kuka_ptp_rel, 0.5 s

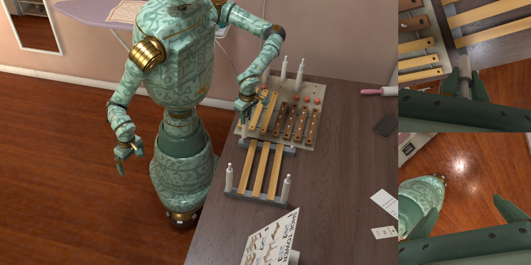R joints -24 11 56 133 141 165 74, 139 -479 120, 0 0 -100, 0 -100 0, 110. L joints 88 7 -100 94 110 -96 109, 409 -32 171, 1 0 -100, -14 -99 0, 25. Torso joints 352. Base. Camera 1016 -1134 1305, -45 56 -70, 80 60 -3

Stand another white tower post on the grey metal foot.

L: PTP_REL {A1 -1.06, A2 0.23, A3 -0.78, A4 0.92, A5 -1.70, A6 0.87, A7 0.65}
L: GRIP(0.0)
